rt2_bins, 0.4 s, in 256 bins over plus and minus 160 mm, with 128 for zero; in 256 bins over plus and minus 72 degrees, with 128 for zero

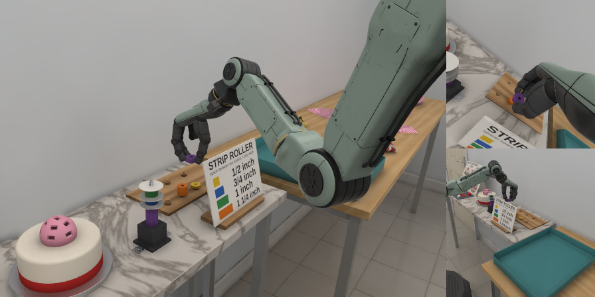R 641 4 155, 1 -1 -100, 93 37 1, 23, tips 20 34 149, 31 76 150, 8 77 150, -14 52 68. Base. Camera -165 511 552, 74 -56 -36, -59 -81 5

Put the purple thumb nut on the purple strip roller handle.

0 103 170 145 128 128 156 235 128 128 128 128 128 128 128 128 128 128 128 128 128 128 128
